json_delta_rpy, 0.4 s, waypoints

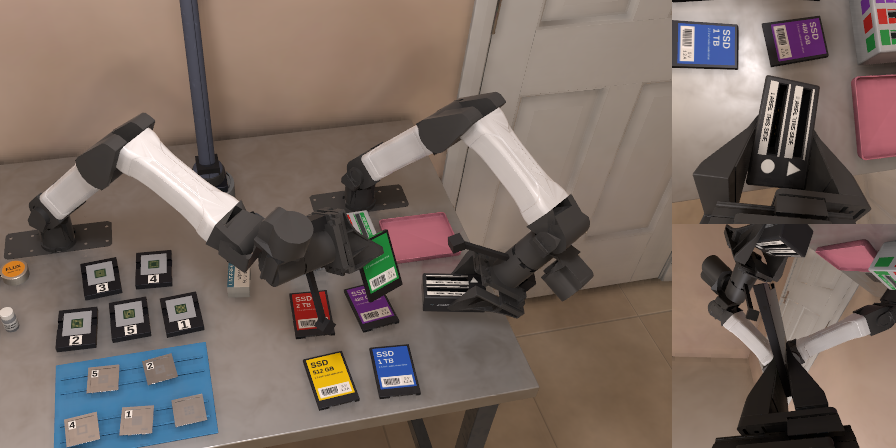R 375 236 191, -39 91 -9, -75 -38 -54, 6. L 375 388 55, -12 -49 -86, -96 26 -1, 60. Camera 1187 -56 1109, -68 19 -71, 22 97 4

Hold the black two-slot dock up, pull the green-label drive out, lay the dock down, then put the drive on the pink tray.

{"right": {"position": {"x": -40.2, "y": 13.5, "z": -25.3}, "rotation": {"roll": 1.5, "pitch": -13.7, "yaw": 6.7}, "grip": 0.00}, "left": {"position": {"x": -10.9, "y": 18.4, "z": -32.0}, "rotation": {"roll": -1.9, "pitch": 1.4, "yaw": -3.1}, "grip": 0.66}}
